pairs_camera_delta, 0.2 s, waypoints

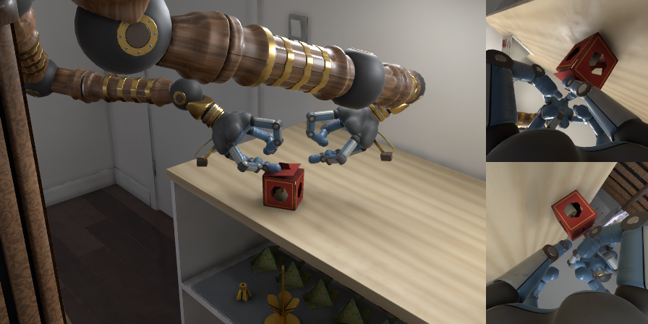R 179 -12 1492, -77 60 22, -63 -68 -37, 14, tips 0 0 179, 34 0 132, 0 34 132, -34 0 132. L 79 10 1459, 77 63 -4, -52 67 53, 15, tips 0 1 179, 34 0 132, 0 -34 132, -34 0 132. Base. Camera 725, -2 -91 -42

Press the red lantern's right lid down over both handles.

R: position x=+0 y=-1 z=+0 grip=+1 thumb thumb_x=+0 thumb_y=-1 thumb_z=+0 index index_x=+0 index_y=+0 index_z=+0 middle middle_x=+0 middle_y=+0 middle_z=+1 ring ring_x=+0 ring_y=+0 ring_z=+0 | L: position x=+0 y=+0 z=+0 grip=+1 thumb thumb_x=+0 thumb_y=+0 thumb_z=+1 index index_x=+0 index_y=+0 index_z=+0 middle middle_x=+0 middle_y=+0 middle_z=+0 ring ring_x=+0 ring_y=+1 ring_z=+0 | base forward=+0 left=+0 turn_left=+0.0
